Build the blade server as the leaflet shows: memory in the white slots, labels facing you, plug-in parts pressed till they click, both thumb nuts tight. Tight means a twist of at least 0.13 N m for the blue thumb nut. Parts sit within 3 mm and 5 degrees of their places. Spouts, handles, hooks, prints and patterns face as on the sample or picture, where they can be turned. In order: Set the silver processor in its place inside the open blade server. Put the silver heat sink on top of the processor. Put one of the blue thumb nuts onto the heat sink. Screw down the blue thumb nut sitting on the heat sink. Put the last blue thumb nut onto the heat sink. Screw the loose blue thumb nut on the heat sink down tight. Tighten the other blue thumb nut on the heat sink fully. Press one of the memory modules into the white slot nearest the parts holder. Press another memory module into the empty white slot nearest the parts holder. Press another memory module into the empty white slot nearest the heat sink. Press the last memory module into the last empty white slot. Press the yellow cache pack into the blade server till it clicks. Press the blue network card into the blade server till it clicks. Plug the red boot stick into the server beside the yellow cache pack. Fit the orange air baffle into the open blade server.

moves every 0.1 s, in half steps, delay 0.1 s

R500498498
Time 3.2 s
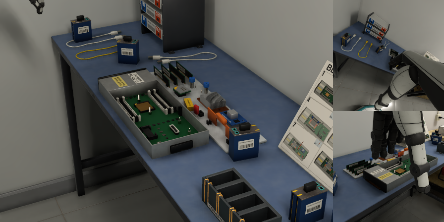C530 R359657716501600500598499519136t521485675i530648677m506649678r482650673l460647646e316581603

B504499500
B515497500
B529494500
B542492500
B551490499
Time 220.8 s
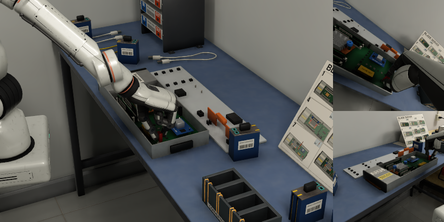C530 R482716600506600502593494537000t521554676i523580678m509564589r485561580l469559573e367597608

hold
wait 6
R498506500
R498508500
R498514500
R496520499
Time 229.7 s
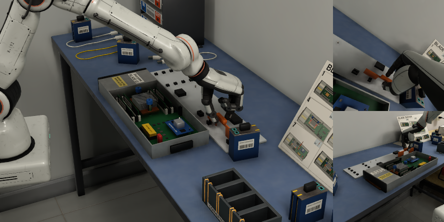C530 R531715621505600502593494537007t521544677i522585679m509562605r486557594l470556585e406607607

Rt500505500i501494500
Rt500505500i501493500
Rt500503499i500495498
Rt501510497i502489496m500500497r500500497l500500497
Rt502517494i503484493m500499495r500500496l501500496
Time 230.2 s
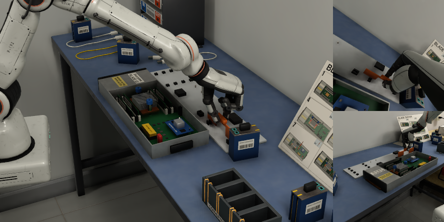C530 R531715621505600502593494537000t521548677i523578679m509562605r486557594l470556585e406607607

Rt502518494i503483493r500500496
Rt502519494i503482493m500500495r500500496l501501496
Rm500500495r500500496
Rm500500496r500501496l501501497
Rm500500496r500501496l500501497
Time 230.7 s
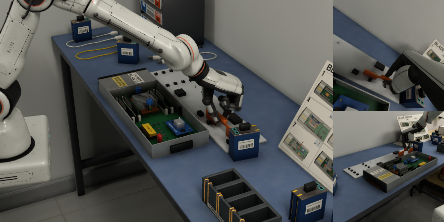C530 R531715621505600502593494537000t521550676i524577678m509561597r486557587l470557578e406607607

R498494498m500500496r500501496l500501497
R498486498m500500496r500501496l500501497
R498474500m500501497l500501497
R496464501m500502498r499502498
R492458502500504500500
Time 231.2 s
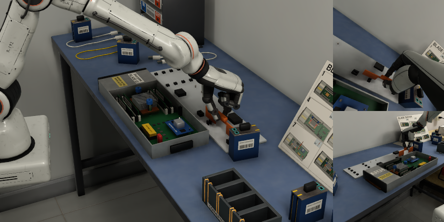C530 R531713621505600502593494537000t521550676i524577678m509561591r486558581l470558574e405607607

R486454503500510500500m500502498r499502498l500501499
R475460507500516500500
R466472511500524500500
R460484513500528500500
R460490513498528500500
